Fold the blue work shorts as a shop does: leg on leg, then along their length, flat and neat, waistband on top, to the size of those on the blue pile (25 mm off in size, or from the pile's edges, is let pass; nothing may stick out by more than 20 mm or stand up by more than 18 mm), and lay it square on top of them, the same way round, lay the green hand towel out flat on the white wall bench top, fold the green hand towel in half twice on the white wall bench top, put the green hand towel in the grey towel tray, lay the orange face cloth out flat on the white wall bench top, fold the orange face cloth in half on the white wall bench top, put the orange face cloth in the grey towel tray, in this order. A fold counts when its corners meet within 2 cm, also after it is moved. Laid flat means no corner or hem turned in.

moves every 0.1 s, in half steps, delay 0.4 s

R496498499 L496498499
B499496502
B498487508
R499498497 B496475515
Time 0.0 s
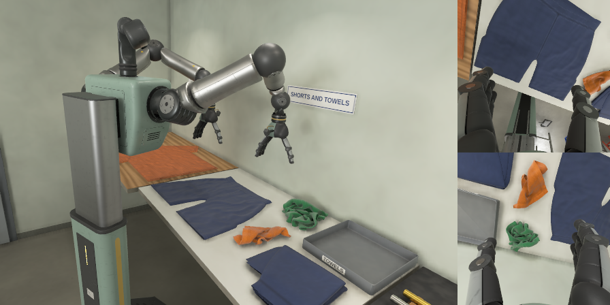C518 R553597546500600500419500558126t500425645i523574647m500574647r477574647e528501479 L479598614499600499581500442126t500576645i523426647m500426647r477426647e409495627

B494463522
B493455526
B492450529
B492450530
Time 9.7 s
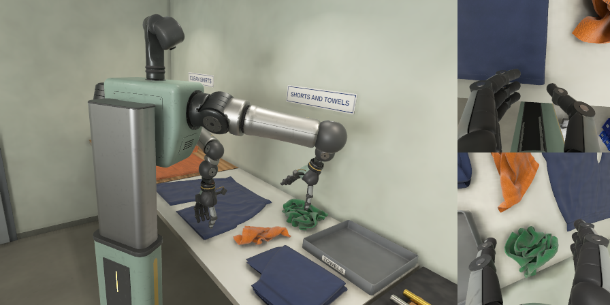C518 R578641548465590525455460580126t500425645i523574647m500574647r477574647e576558466 L484665524500600500555500417045t500532645i523470647m500470647r477470647e453570585

R439518574492492499500e497510597
R441514574491494497500e493500602
R444508573489496496500e488490604
R452502568488498491500e485482601
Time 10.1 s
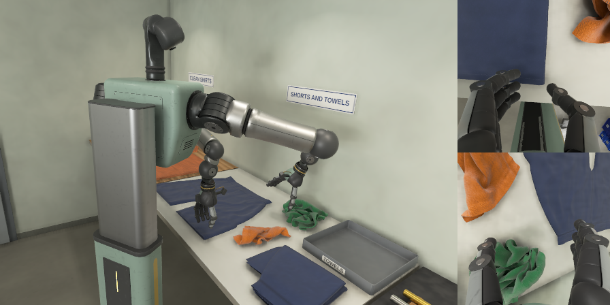C518 R566649563459589520453460579126t500425645i523574647m500574647r477574647e577564480 L484665524500600500555500417045t500532645i523470647m500470647r477470647e453570585

R463496561490498488500e482472591
R474492554491498484500e479466586
R486486550492500482500e476460578
R496482545492502480500e473458573
